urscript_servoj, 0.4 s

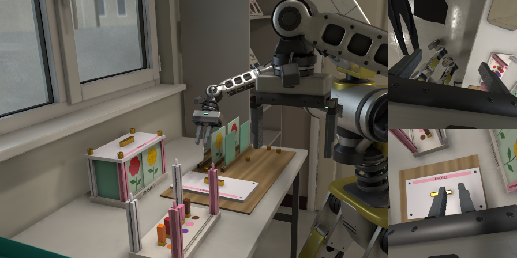R joints 64 109 -83 99 -43 58 -80, 329 -481 177, 41 49 -77, 77 -64 0, 24. L joints 134 59 -102 99 -63 112 -92, 379 301 413, 0 0 -100, 71 -71 0, 110. Torso joints 397. Base. Camera 686 859 626, -23 -93 -28, -97 25 -4
servoj([1.1241, 1.9085, -1.4537, 1.7222, -0.7481, 1.0044, -1.3906]) # right
rq_move(200) # right
servoj([2.3393, 1.0301, -1.7789, 1.7298, -1.0972, 1.9559, -1.6029]) # left
rq_move(0) # left
set_torso([0.397])
set_base([0.000, 0.000, 0.0000])

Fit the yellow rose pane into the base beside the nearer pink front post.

servoj([1.0537, 2.0007, -1.3326, 1.5865, -0.8779, 1.2170, -1.4142]) # right
